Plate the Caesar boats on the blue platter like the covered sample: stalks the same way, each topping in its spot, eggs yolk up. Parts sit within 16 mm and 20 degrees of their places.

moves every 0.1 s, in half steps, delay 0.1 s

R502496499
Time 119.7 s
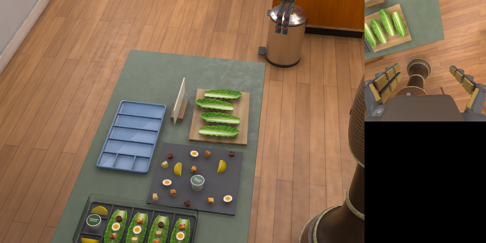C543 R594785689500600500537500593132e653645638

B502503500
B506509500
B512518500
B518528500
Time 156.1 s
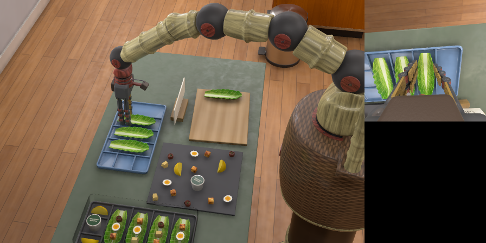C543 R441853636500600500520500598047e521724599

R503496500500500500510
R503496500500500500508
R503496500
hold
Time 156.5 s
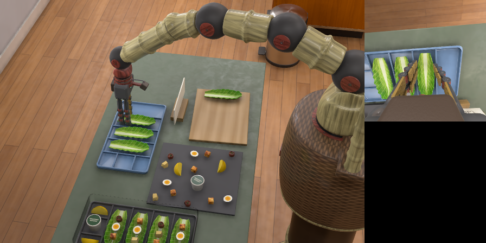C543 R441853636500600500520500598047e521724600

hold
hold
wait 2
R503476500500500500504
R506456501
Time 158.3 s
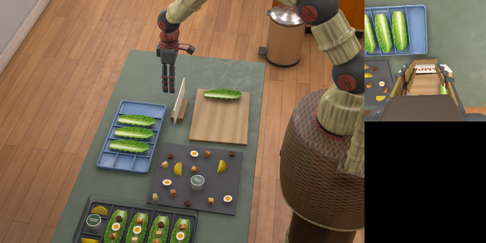C543 R486827655500600500517500598059e547684609

R612496544
R611500543502498499500
R607518544500498497500
R601538541500498497500
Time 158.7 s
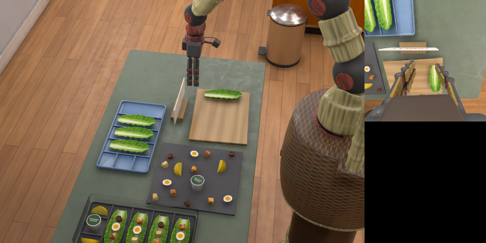C543 R509827664499600500515500599059e559678615

R577556530
R550558516502498499500
R522538505
hold
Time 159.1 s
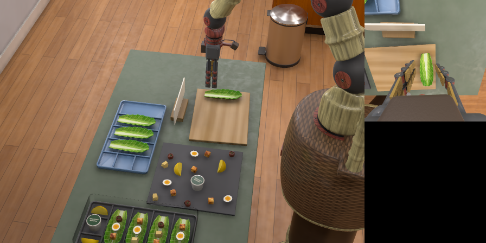C543 R525837671500600499514501599059e564683623

R500494497
hold
hold
hold
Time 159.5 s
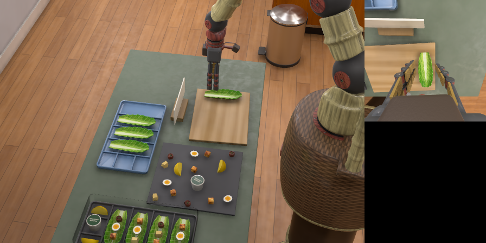C543 R526839671500600500514500599059e564684624

R500498497
R499498496
hold
hold
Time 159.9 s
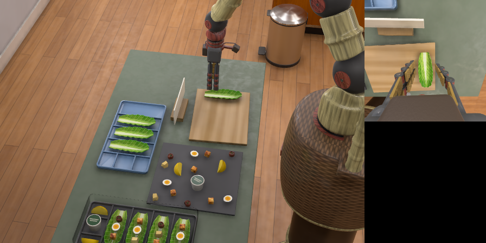C543 R526839671500600500514500599059e564684624

hold
R503520497
R506542498500498500500
R507550496
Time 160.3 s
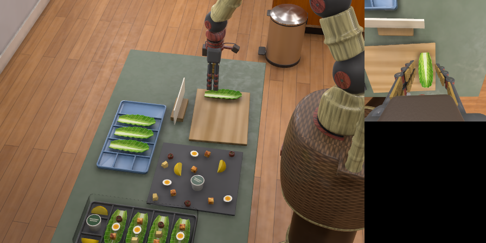C543 R526840671500600500514500599059e564685624

R503536500
R503526497
R502518496
R500512497
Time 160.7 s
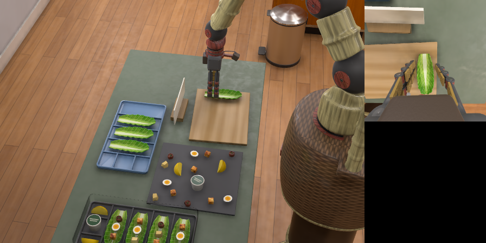C543 R526849671500600500513500599059e562692627

R500508497
hold
hold
hold
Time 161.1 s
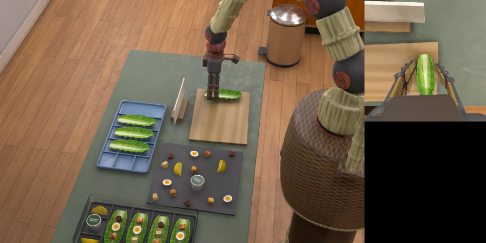C543 R526852671500600500513500599059e561694628

hold
hold
hold
R502496499500500500486
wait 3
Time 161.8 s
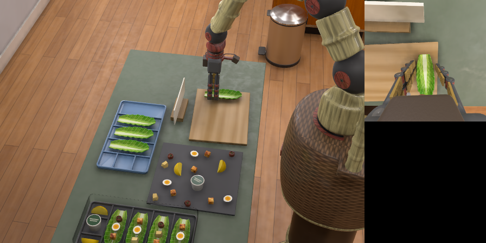C543 R526852671500600500513500599059e561694628

hold
hold
R500498497500500500493
hold
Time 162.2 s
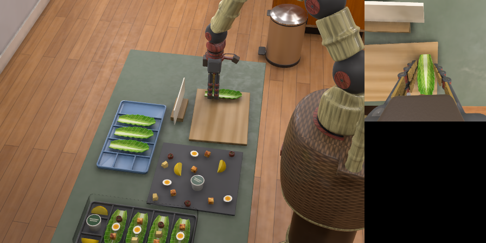C543 R526852671500600500513500599048e561694628

R500488497
R500470497500500500507
R500446497
R502430496
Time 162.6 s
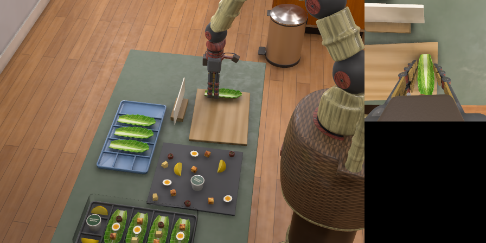C543 R526850671500600500513500599046e562692627

R500416497
R500408497
R492408496
R478420492
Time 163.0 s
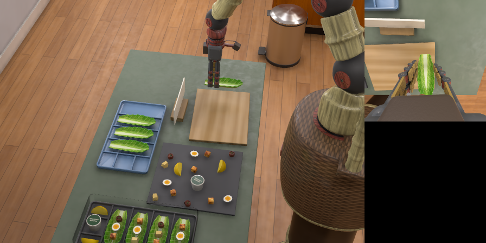C543 R526837671500600501513499599046e566680622

R450444487500502500500
R415472479
R390492474500502500500
R378498472500504500500
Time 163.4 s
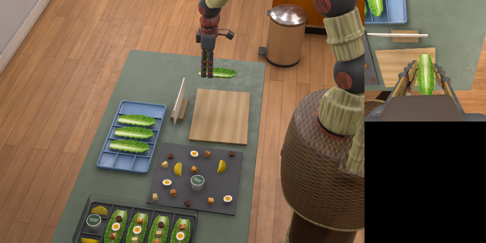C543 R517823669500600500514500599046e564675617

R378498469
R379496470501504502500
R382496471
R381496469500502503500
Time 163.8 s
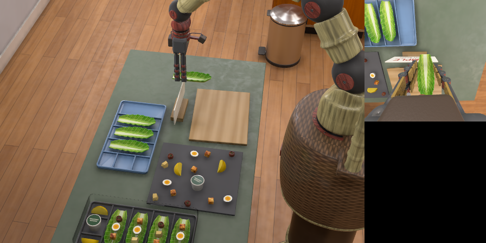C543 R494823664501600500516500599046e551683613

R379496470500502503500
R379498470500504503500
R379498470
R383498472500504503500
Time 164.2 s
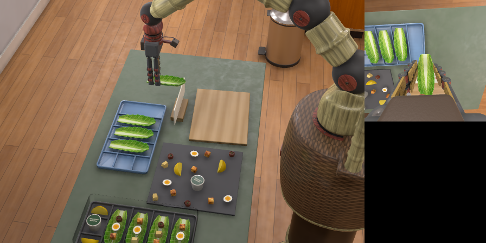C543 R466823658501600500518500598046e538694609

R403510477
R433534483
R467562491
R490580498
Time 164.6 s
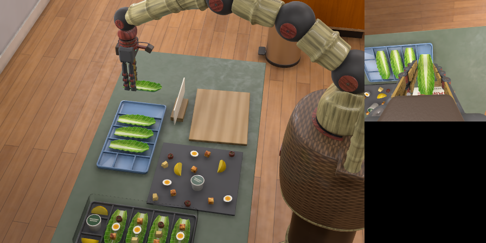C543 R445826653501600500520500598046e528709607

R503586500
R507578499
R506562501
R506546501
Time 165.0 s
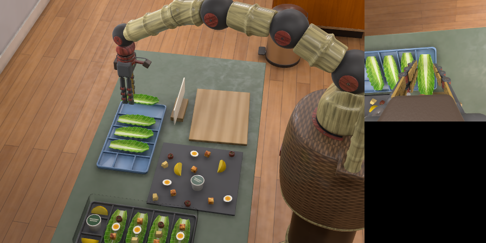C543 R443843653500600500520500598046e525722608

R506534501
R504524499
R504516499
R503508500
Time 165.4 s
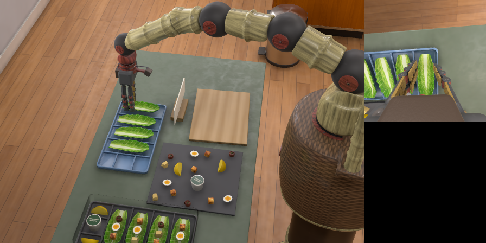C543 R444852653500600500520500598046e524729608

hold
R504500499
hold
hold
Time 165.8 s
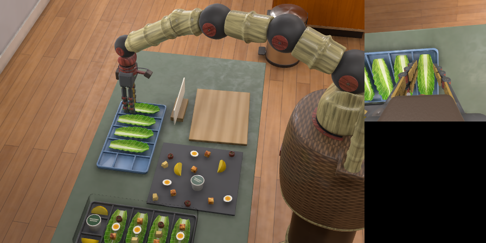C543 R444853653500600500520500598046e524730608

R503496497
hold
R505494496
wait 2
R504496499
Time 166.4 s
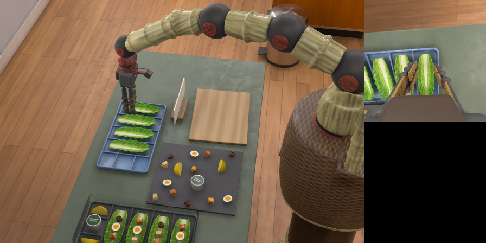C543 R444853653500600500520500598046e524730608

hold
R504496499500500500510
R502496499500500500508
hold
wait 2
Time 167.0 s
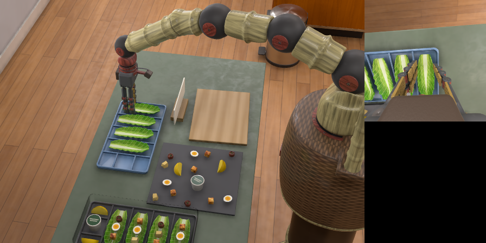C543 R444853653500600500520500598050e524730608

hold
R504496499
hold
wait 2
R504478499500500500484
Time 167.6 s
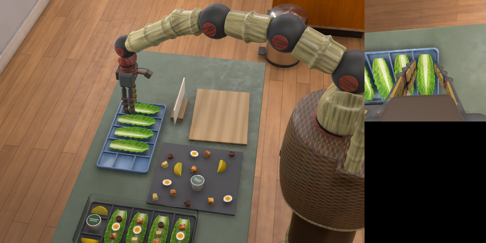C543 R444853653500600500520500598055e524730608

R505458496
R511438485501504502500
R526434468500506500500
R548444439500512500500
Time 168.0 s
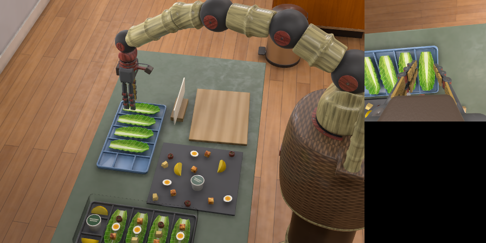C543 R445845651499600500522500598045e525723608

R566462414499516498500
R579482395500518497500
R580492392500520497500
R582498393499520498500
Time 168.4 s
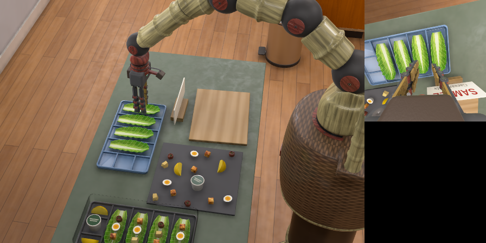C543 R458839633500600501532499595039e530702600

R582498393499520498500
R582496393499520498500
R582496393499520498500
R584496394499520498500
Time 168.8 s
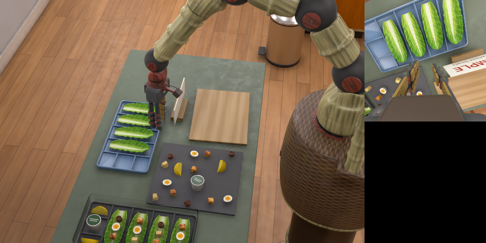C543 R475839611499600501546499589039e535688589

R584498394499518498500
R584498394499518498500
R582498395497520500500
R582496395497520500500
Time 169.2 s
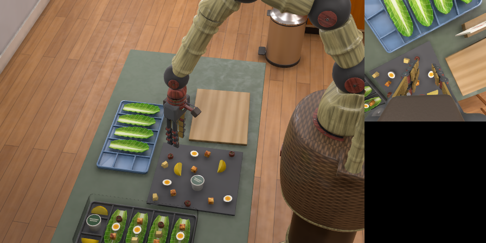C543 R491839589500600502557499582039e540679577

R582496395497520497500
R584496394497520497500
R584498394499520498500
R584498394497520500500
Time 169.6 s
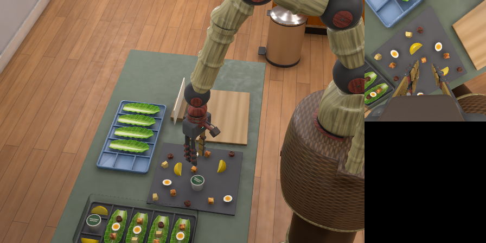C543 R505839570500600501567499574039e545673564

R582498395497520500500
R579498398497520500500
R574500405499518498500
R556510427499512498500
